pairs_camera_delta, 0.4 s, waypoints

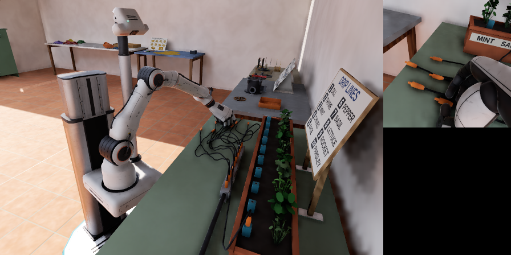R 227 -22 1519, 16 67 73, 89 21 -39, 4, tips 25 48 154, 26 85 156, 9 62 106, -14 57 94, -30 55 85. Base. Camera 1420, 3 -90 -43

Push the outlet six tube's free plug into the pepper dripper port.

position x=-1 y=+3 z=+1 rotation rx=+0.0 ry=-0.1 rz=+0.2 grip=-4 thumb thumb_x=-1 thumb_y=+6 thumb_z=+0 index index_x=+0 index_y=+0 index_z=+0 middle middle_x=+0 middle_y=+0 middle_z=+0 ring ring_x=+0 ring_y=+0 ring_z=+0 little little_x=+0 little_y=+0 little_z=+0 | base forward=+0 left=+0 turn_left=+0.0
